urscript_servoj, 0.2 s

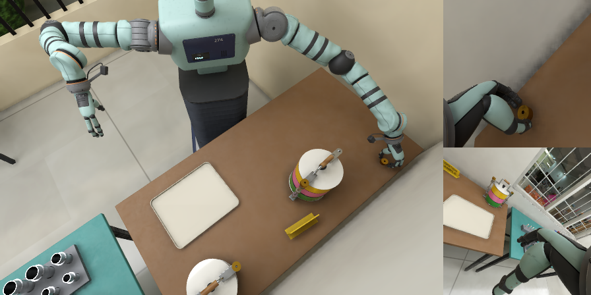R joints -32 92 66 129 117 -90 62, 367 -389 334, 0 0 -100, 100 0 0, 81, tips 13 -10 103, 18 89 104, 3 90 105. L joints 35 65 -23 44 79 -47 21, 529 667 21, 0 1 -100, -87 -49 0, 34, tips 13 -16 104, 18 -63 106, 3 -63 106. Torso joints 222. Base. Camera 844 -4 1020, -43 0 -90, 12 99 -6
servoj([-0.5653, 1.6032, 1.1436, 2.2520, 2.0351, -1.5782, 1.0842]) # right
rq_move(0) # right
set_thumb([0.013, -0.010, 0.103]) # right
set_index([0.018, 0.089, 0.104]) # right
set_middle([0.003, 0.090, 0.105]) # right
servoj([0.6091, 1.1386, -0.4097, 0.7705, 1.3860, -0.8197, 0.3701]) # left
rq_move(149) # left
set_thumb([0.013, -0.016, 0.104]) # left
set_index([0.018, -0.063, 0.106]) # left
set_middle([0.003, -0.063, 0.106]) # left
set_torso([0.222])
set_base([0.000, 0.000, 0.0000])

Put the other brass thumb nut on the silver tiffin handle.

servoj([0.6070, 1.1305, -0.4103, 0.7611, 1.3830, -0.8081, 0.3618]) # left
rq_move(182) # left
set_thumb([0.013, -0.021, 0.104]) # left
set_index([0.018, -0.056, 0.106]) # left
set_middle([0.003, -0.056, 0.106]) # left
set_base([0.000, 0.000, -0.0001])
